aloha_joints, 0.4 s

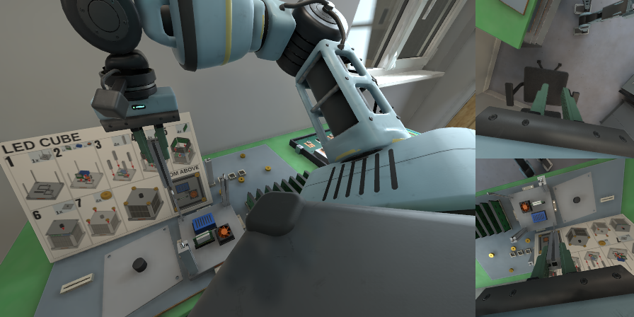R joints -18 139 72 106 121 -91 90, 460 -191 1084, 3 1 -100, 50 87 2, 19. L joints 149 78 -83 122 116 -116 126, 346 382 1083, 0 0 -100, -97 25 0, 26. Torso joints 363. Base. Head -55 38. Camera 178 -70 1277, 45 -65 -62, -82 -57 0
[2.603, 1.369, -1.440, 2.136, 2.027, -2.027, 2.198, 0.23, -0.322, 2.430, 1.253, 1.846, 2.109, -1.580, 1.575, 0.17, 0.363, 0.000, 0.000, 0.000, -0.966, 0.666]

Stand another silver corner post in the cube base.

[2.603, 1.369, -1.440, 2.136, 2.027, -2.026, 2.198, 0.23, -0.329, 2.427, 1.246, 1.857, 2.101, -1.564, 1.580, 0.00, 0.363, 0.000, 0.000, 0.000, -0.965, 0.666]
